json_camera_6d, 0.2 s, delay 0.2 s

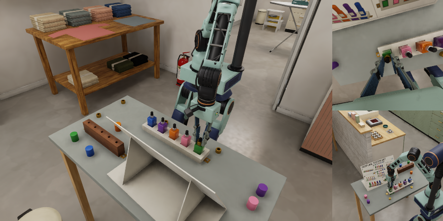R 141 117 880, -2 82 58, -77 -38 51, 24. Base. Camera 701, 2 -81 -58
{"arm": {"position": [0.141, 0.117, 0.880], "rotation": [-0.639, 0.436, -0.634, -0.769, -0.380, 0.514], "gripper": 0.024}, "base": [0.000, 0.000, 0.000]}

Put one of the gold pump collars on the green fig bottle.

{"arm": {"position": [0.141, 0.126, 0.887], "rotation": [-0.640, 0.435, -0.634, -0.769, -0.380, 0.515], "gripper": 0.013}, "base": [0.000, 0.000, 0.000]}
